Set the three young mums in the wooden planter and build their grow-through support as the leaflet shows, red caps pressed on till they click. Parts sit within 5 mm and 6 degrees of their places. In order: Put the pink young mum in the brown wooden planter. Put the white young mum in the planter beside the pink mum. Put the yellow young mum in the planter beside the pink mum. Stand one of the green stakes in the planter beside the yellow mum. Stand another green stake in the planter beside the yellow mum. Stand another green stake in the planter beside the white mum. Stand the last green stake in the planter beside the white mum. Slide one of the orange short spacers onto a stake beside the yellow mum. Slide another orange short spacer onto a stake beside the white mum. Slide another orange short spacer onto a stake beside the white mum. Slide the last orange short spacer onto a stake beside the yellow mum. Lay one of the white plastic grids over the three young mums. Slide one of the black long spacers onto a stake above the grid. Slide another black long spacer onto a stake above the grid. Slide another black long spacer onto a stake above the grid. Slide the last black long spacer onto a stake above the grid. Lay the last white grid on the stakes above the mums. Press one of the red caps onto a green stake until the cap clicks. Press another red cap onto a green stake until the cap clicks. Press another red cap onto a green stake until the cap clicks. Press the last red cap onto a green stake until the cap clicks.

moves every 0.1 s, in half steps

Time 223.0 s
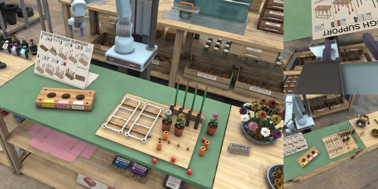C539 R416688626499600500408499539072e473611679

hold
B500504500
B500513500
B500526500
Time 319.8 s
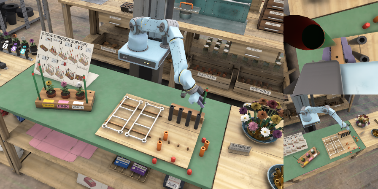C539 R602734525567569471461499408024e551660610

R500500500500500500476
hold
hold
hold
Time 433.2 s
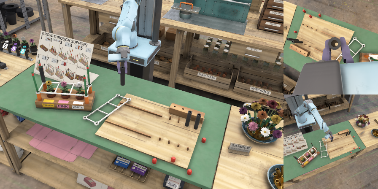C539 R486682518509567427401500488021e497624632

R389480510500536502500
R393482512500536502500
R393484512500536500500
R390488514502536500500
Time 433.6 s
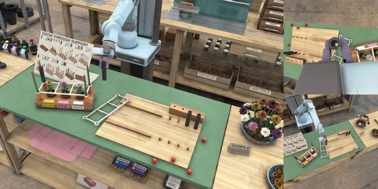C539 R462678521489567427401500515021e496623633

R390490514502536500500e504516484
R390490514500536500500e503520480
R392492516500536500500
R389494518500536500500
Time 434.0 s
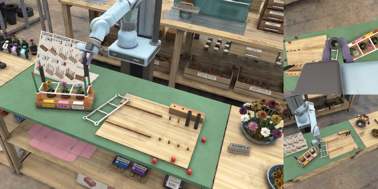C539 R438676525469568433409500541021e496627629

R391494518500536500500
R391498518502536500500
R391498518502536500500
R391500518500536500500
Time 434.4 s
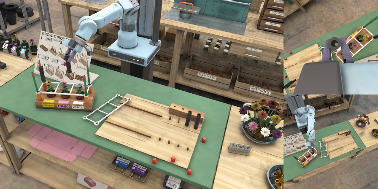C539 R414675529453568444423500564021e491634622

R391500520500536500500
R390502522500536500500e449556464
R390504522500536500500
R392506523500536500500
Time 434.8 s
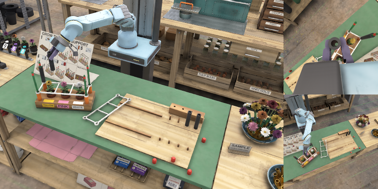C539 R391676533440568459444500583021e479646615

R394508525500534500500
R396512525500528500500
R404518523500522500500
R415520522500514500500
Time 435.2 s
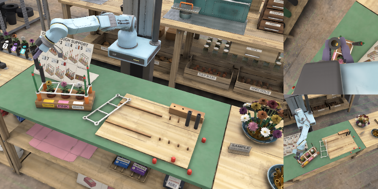C539 R369679539433569472461500592021e459657613

R439516517500506500500
R463510510
R485506505
hold
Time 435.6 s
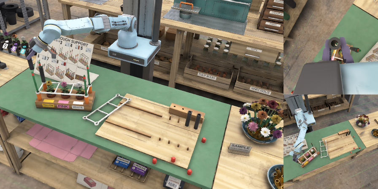C539 R362681541433569473462500593021e450661615

hold
hold
hold
R498508498500502502500
R497518495
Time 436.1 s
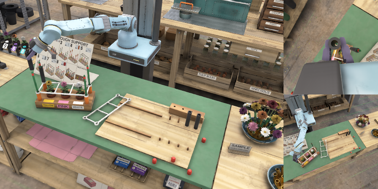C539 R362682541432568473463500593021e450662614

R497526495
R498528500
R500530500
R502534498
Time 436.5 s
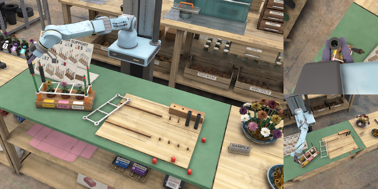C539 R361688540432568473463500593021e452664613

R504546501
R505558503
R505566503e529524482
R503570503
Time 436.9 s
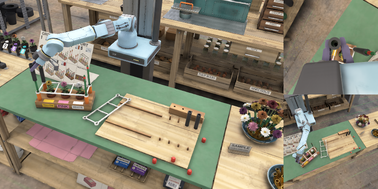C539 R362701541432568473463500593021e457667610

R502574500
R500574500
R500566500
R500550500
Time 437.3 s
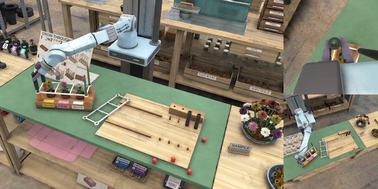C539 R362716541432568473463500593021e459674608

R502534500
R502520500500500500510
R500508500
hold
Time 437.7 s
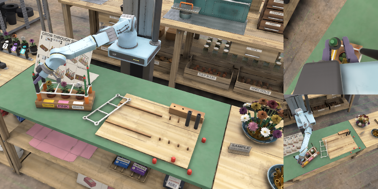C539 R362720541432568473463500593032e460676607

hold
hold
hold
R510492500
R522482501
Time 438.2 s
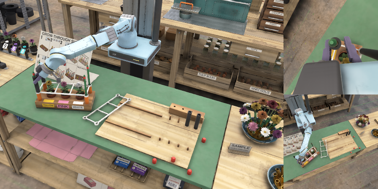C539 R363720541432568473463500593032e460675607

R541464509
R554448516502498500506
R572436516502492498500
R583436513503486495500
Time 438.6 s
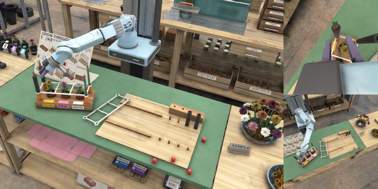C539 R375709543433568472460499592038e473663608

R590442508504478491500
R598452502505472489500e555414537
R603462499506470491500
R608474496506470491500
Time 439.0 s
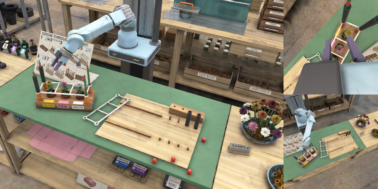C539 R395698544444574462444499583038e485644616

R612482495506470491500
R612488493508470492500
R612496493508470492500
R612500493508470492500
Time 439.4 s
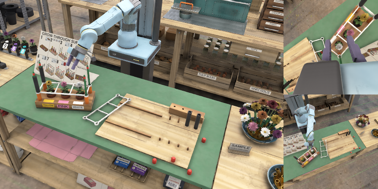C539 R420696543458579455426499568038e494632624

R612504495510472492500
R612508493510472492500
R610510492510470492500e532486520
R610510494510470494500
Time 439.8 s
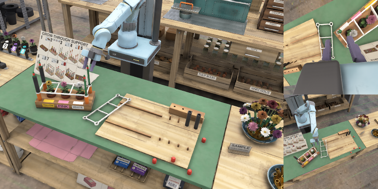C539 R444697541473584453413500550038e501627630

R612516495510470494500
R612518495512470494500
R608518494511472496500
R610522494511470496500
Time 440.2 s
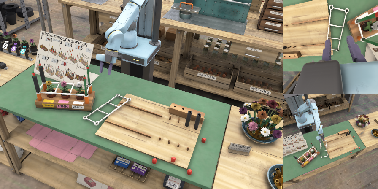C539 R469701540486588456405500530038e507626632

R610526496511470496500
R608528496511470496500
R606530495513470499500e532520493
R606534495513470499500e535526490
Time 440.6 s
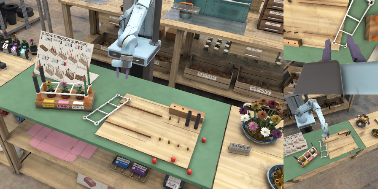C539 R492707539497592462400500507038e513628632

R603542497513472499500
R599548498512472501500
R595554499510472500500
R592560501510472500500
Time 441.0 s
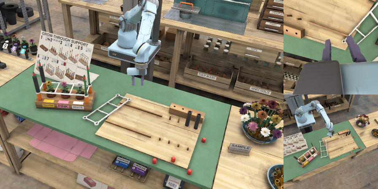C539 R514717538504595470401500486038e520636628

R580562500508480502500
R568558499504488501500
R549544501
R529526500
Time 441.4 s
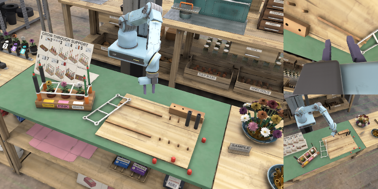C539 R529729538506597475403500475038e526644625

R512512501500500500500
hold
R500500500
hold
hold
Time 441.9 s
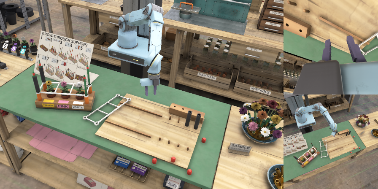C539 R531731538506597475403500475038e527645625

B500503500
B500512500
B500525500
B500538501
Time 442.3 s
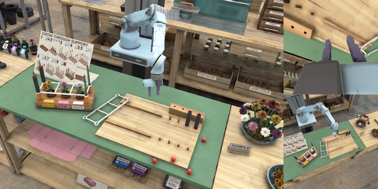C539 R537731536507597475403500475038e532645623

B500548501
B500555500
B500559500
B500560501
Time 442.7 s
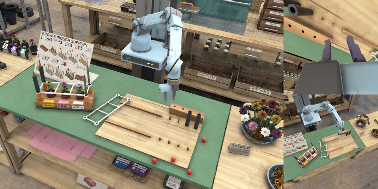C539 R560731526506597475403500475038e553645614

B501558501
B501553500
B500545500
B500535501
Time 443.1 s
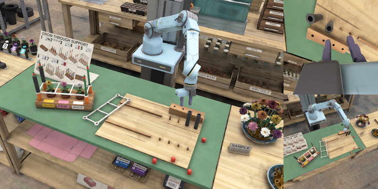C539 R581731518506597475403500475038e575645605

B500522501
B500509500
hold
hold
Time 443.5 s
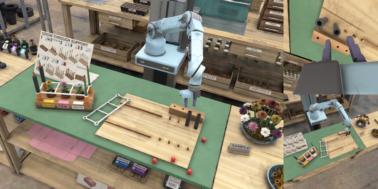C539 R584731516506597475403500475038e580645603

hold
hold
hold
R500508498
R499520496
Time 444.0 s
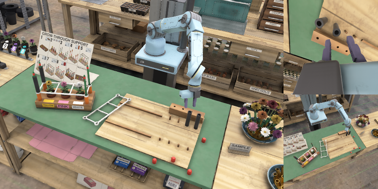C539 R584732516506597475403500475038e580646602

R498536491500500502500
R499544487
R501546488
R499540487
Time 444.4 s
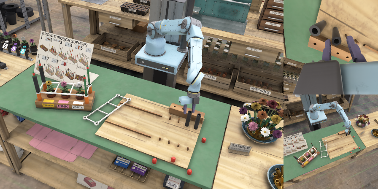C539 R584741514506597475403499475038e580652599

R498528491
R497516495
hold
hold
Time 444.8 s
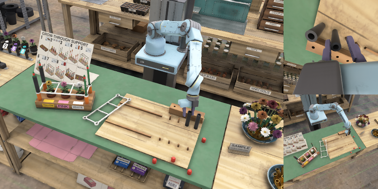C539 R584744513506597475403499475038e580655597

R500500500500502500462
hold
hold
hold
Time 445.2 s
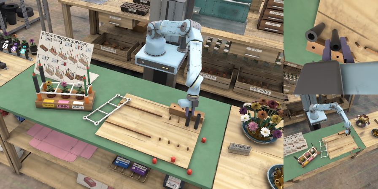C539 R584744513505597475403499476022e580655597

hold
hold
hold
R500494500
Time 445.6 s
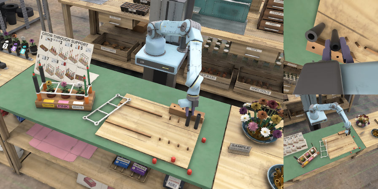C539 R584744513505597475403499476021e580655597

R500486500
R500472500
R500462500
R500460500
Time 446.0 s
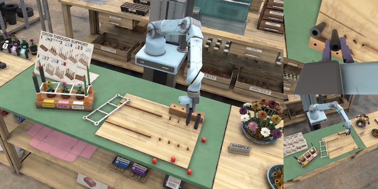C539 R584738513505597475403499476021e580652598

R500464500
R500472500
R500484500
R500494500
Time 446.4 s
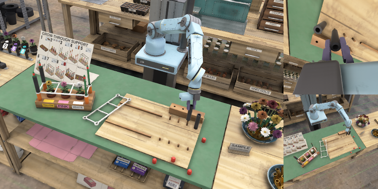C539 R583733513505597475403499476021e579649600

hold
R500498500
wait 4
R498502500
hold
